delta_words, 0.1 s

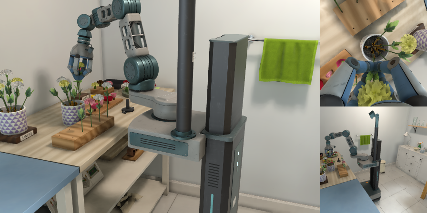R -388 368 1578, -16 96 -23, -97 -12 20, 0, tips 0 -8 154, 7 0 154, 0 9 155, -9 0 155. Base. Camera 1385, 0 31 95, 100 -1 0

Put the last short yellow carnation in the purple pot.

R left 2 down 14 away 1 tipaway 0t500515491i480500486m498473480r526500482 B500500500
